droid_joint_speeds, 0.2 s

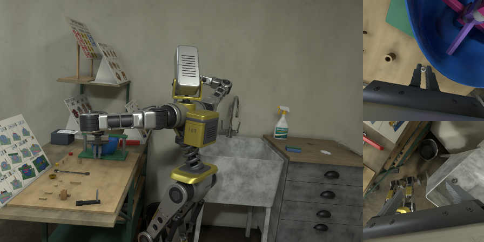R joints 3 115 22 116 -57 99 -147, 308 -349 298, 0 0 -100, 0 -100 0, 110. L joints 84 62 -94 112 -96 83 13, 403 270 50, 0 0 -100, -61 -79 0, 12. Torso joints 414. Base. Camera -757 1244 580, 54 -82 -20, -82 -56 9

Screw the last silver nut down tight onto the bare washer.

[0.00, 0.00, 0.00, 0.00, 0.00, 0.00, 0.00, 0.00, 0.35, 0.00, 0.29, 0.03, 0.37, 0.48, 0.24, 1.00, 0.000, 0.000, 0.000, 0.00]
